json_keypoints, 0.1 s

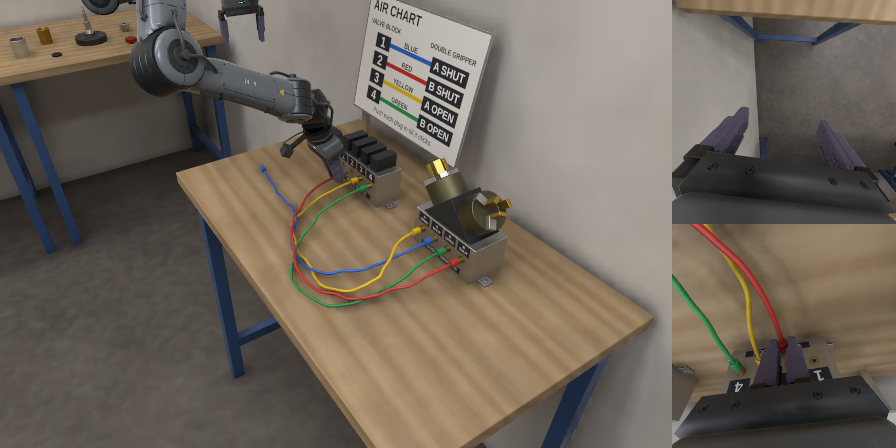R 333 -310 58, 33 5 -94, -15 99 0, 13. L 258 190 252, 0 0 -100, -100 -1 0, 94. Base. Camera -106 -1330 747, 31 73 -61, 92 -40 -1
{"right": {"points": [292.5, -316.4, 171.1, 335.0, -326.3, 58.2, 330.2, -293.8, 58.3]}, "left": {"points": [258.0, 190.6, 371.8, 201.2, 189.7, 251.7, 315.2, 191.2, 251.9]}, "base": [0.0, 0.0, 0.000]}

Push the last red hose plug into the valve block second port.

{"right": {"points": [293.5, -316.4, 171.7, 335.0, -319.9, 58.8, 332.1, -300.1, 58.8]}, "left": {"points": [258.0, 190.6, 371.6, 201.2, 189.6, 251.5, 315.2, 191.2, 251.7]}}
